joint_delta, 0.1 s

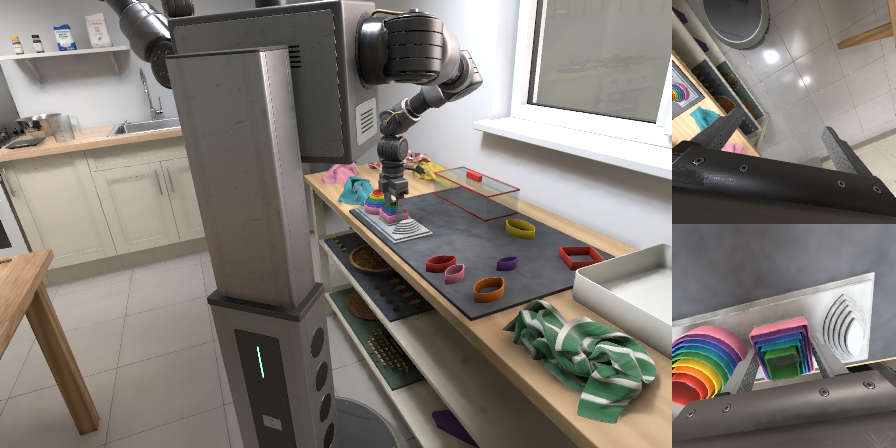R joints 79 8 -120 83 -57 -7 33, 492 -96 56, 0 1 -100, -73 -68 -1, 68. L joints -7 132 10 112 -72 38 125, 379 507 499, 0 0 -100, 0 100 0, 110. Torso joints 850. Base. Camera -730 -452 589, 83 38 -40, 39 -92 -8

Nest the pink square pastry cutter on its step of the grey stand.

R500500500501500500500515 B500500500
